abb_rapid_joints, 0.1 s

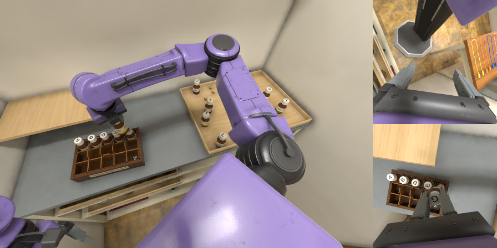R joints 104 35 82 108 -67 -101 -69, 518 -88 196, 33 -5 -94, -11 -99 1, 28. L joints 167 0 10 139 22 -68 66, 239 200 165, -50 1 -86, -54 77 32, 94. Torso joints 735. Base. Head -44 55. Camera 102 -50 640, 41 -40 -82, -69 -72 0
T_ROB_R: MoveAbsJ [103.9,34.6,82.0,107.7,-67.2,-100.7,-68.8], vmax, fine, tool0;
T_ROB_R: g_MoveTo 27.8;
T_ROB_L: MoveAbsJ [167.0,0.1,10.1,138.9,21.7,-68.1,66.0], vmax, fine, tool0;
T_ROB_L: g_MoveTo 94.0;
Set_torso [735.1];
Set_base [0.0,0.0,0.0];
Set_head [-44.0,55.2];

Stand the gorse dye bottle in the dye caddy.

T_ROB_R: MoveAbsJ [101.9,22.2,83.6,95.8,-67.9,-99.3,-73.0], vmax, fine, tool0;
T_ROB_R: g_MoveTo 0.0;
T_ROB_L: MoveAbsJ [167.0,0.1,10.1,138.9,21.7,-68.2,66.0], vmax, fine, tool0;
Set_base [0.0,0.1,0.0];
